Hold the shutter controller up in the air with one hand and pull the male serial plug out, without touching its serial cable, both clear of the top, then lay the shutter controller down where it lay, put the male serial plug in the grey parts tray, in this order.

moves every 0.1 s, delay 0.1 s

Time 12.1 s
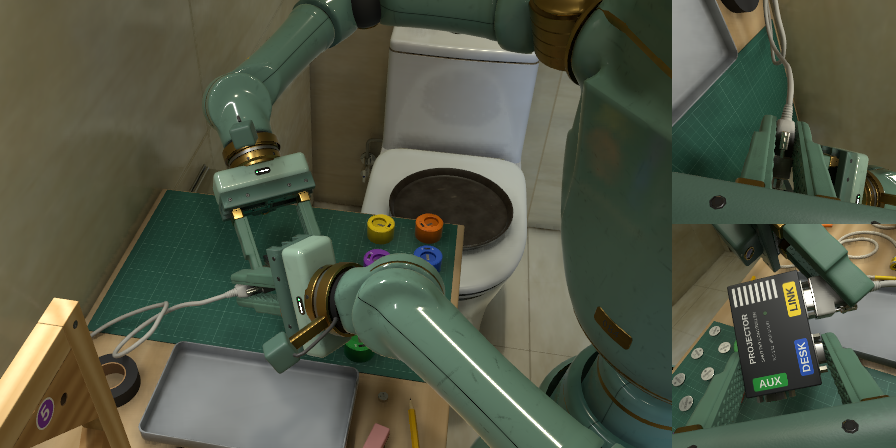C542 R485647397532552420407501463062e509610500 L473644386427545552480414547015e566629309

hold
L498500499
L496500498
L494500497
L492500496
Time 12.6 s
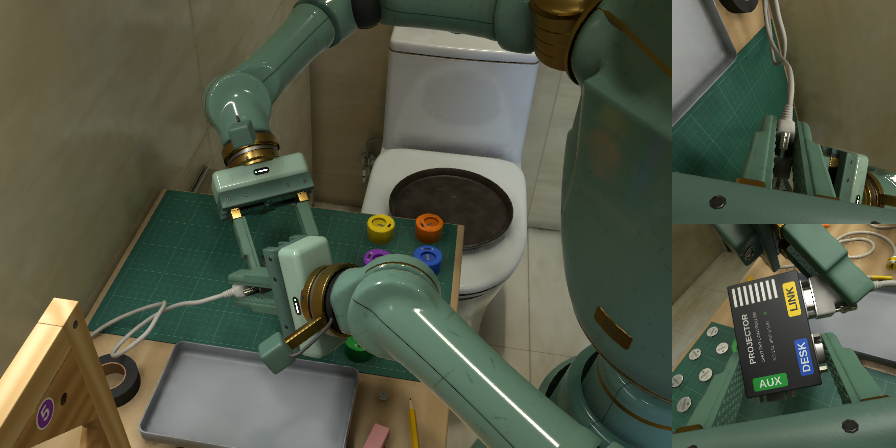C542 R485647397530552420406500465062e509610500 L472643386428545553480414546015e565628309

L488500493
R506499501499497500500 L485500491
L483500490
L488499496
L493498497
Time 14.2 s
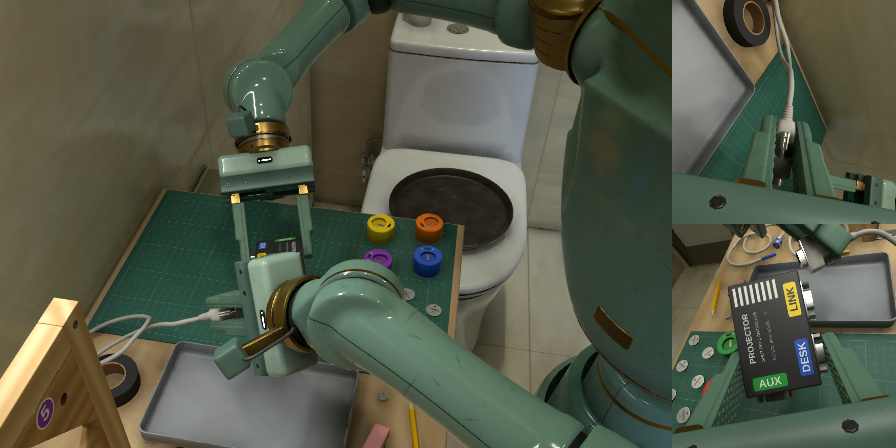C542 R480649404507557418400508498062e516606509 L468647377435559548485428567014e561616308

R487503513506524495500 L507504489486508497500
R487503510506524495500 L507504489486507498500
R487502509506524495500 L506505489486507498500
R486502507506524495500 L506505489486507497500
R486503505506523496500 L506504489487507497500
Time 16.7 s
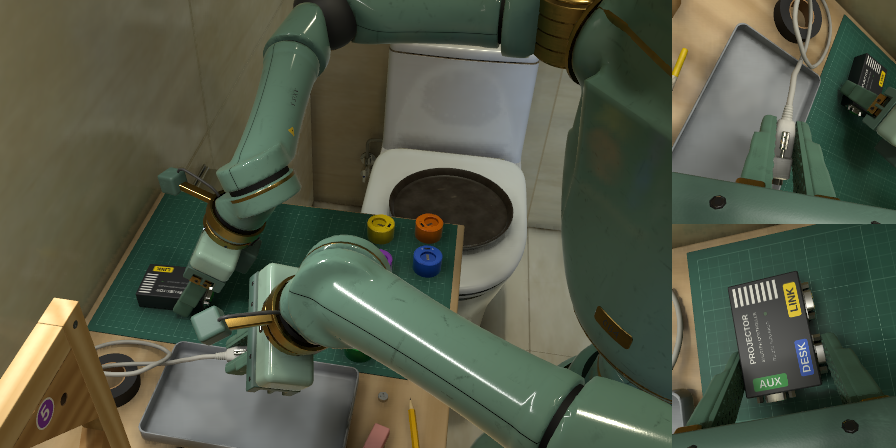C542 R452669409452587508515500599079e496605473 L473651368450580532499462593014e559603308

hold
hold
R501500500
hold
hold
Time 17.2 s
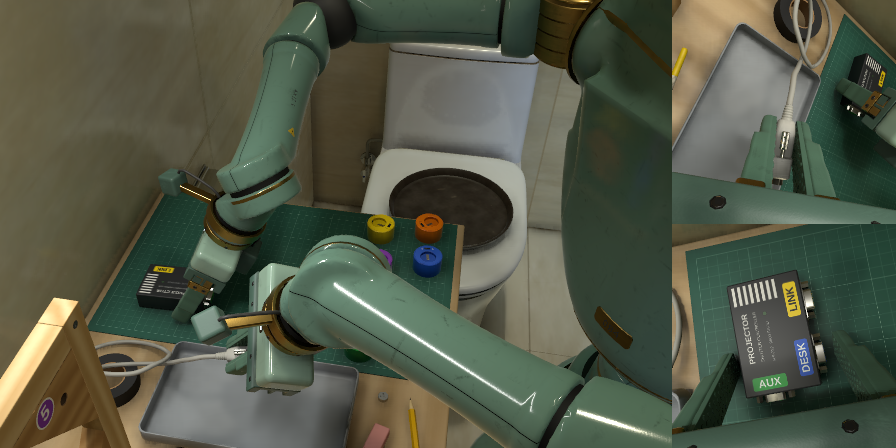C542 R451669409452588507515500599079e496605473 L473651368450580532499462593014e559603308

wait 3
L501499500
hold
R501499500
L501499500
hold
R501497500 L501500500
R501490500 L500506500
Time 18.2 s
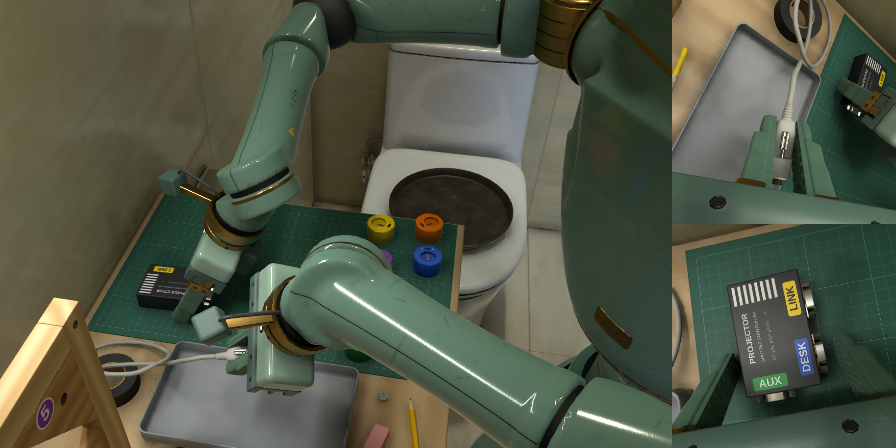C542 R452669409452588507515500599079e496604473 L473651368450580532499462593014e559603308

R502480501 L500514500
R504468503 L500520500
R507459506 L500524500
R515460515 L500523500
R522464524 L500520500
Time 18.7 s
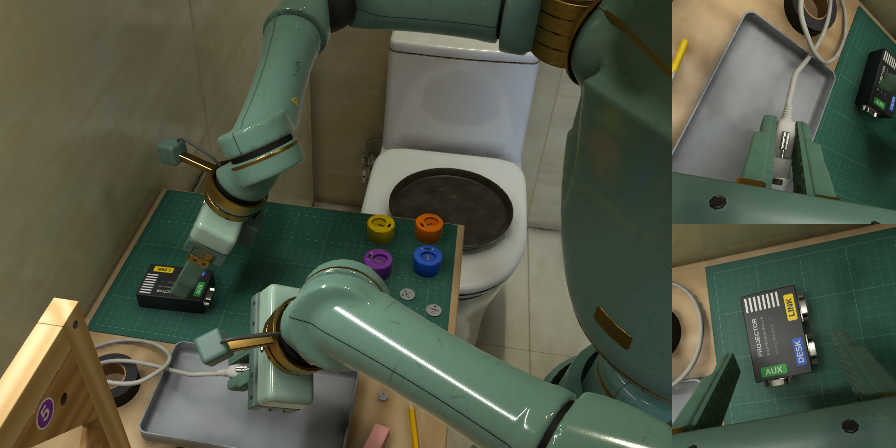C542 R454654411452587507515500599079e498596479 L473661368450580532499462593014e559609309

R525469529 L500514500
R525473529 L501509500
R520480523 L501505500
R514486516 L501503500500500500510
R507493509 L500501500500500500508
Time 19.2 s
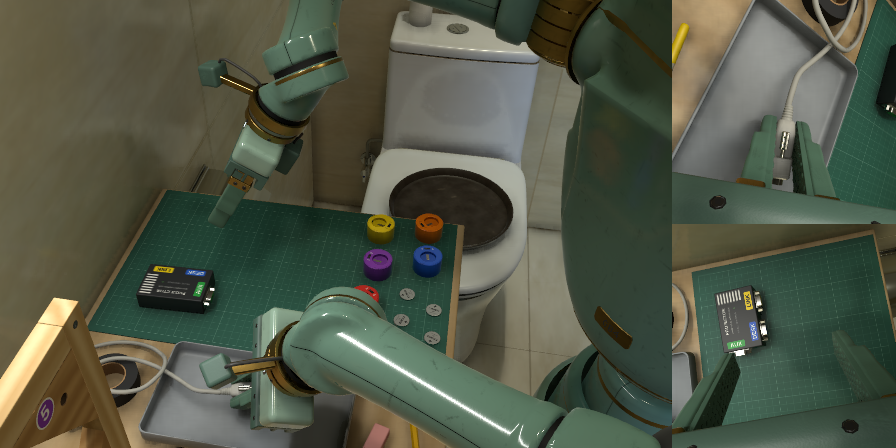C542 R466640424452587507515500599079e504590493 L473667368450580532499462593017e559612310

hold
R501499501
hold
hold
hold
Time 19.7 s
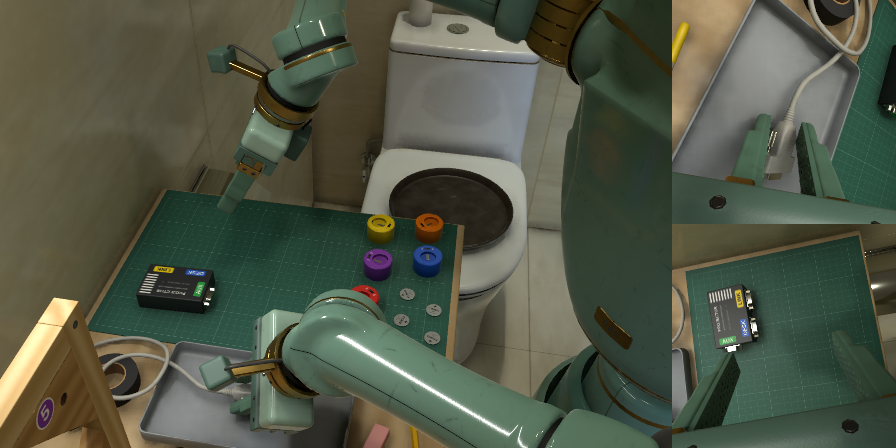C542 R467639426452588507515500599079e504590493 L473667368450580532499462593023e559612310

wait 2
L503495499500500500503
L505489497500500500509
L507484496
L509479495500500500503
L514471495e508487485
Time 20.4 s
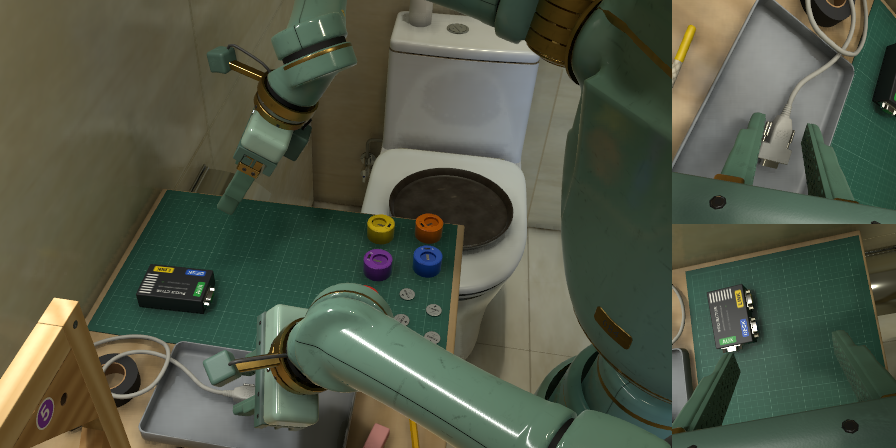C542 R467639425452588507515500599079e504590493 L475662366450580532499462593035e561608306

L518464496
L520463497
L519465498
L516472499
L511480500
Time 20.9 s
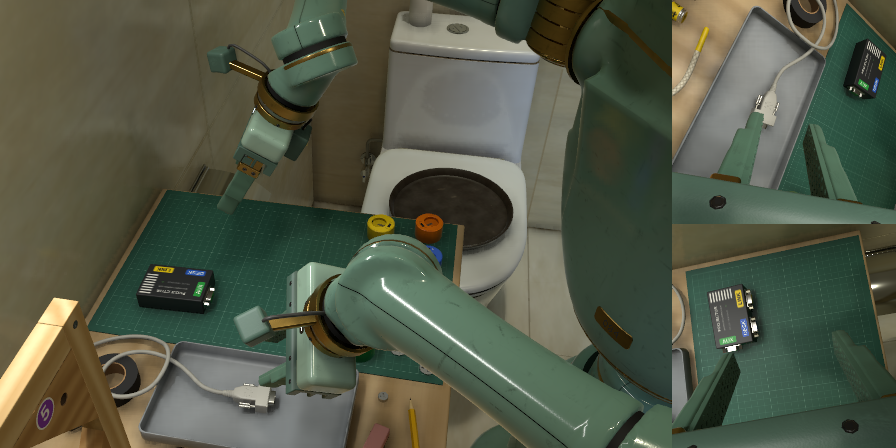C542 R467639426452588507515500599079e504590493 L484644364449580532499462593035e566598298

L506490500
hold
hold
hold
hold
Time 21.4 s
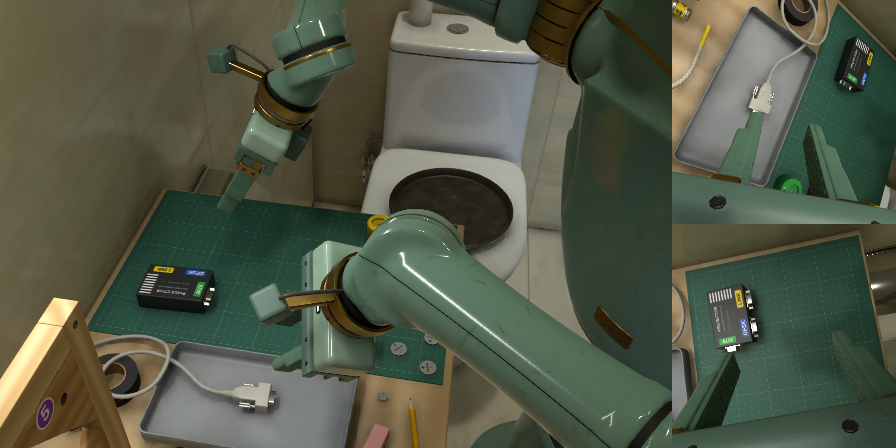C542 R467639426452588507515500599079e504590493 L486641364450580532499462593035e566597297

hold
hold
hold
hold
hold
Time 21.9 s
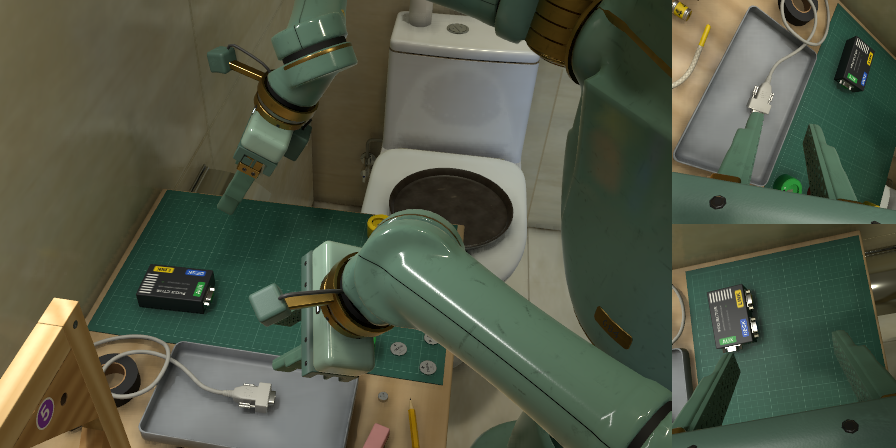C542 R467639425452588507515500599079e504590493 L486641364450580532499462593035e566597297

done
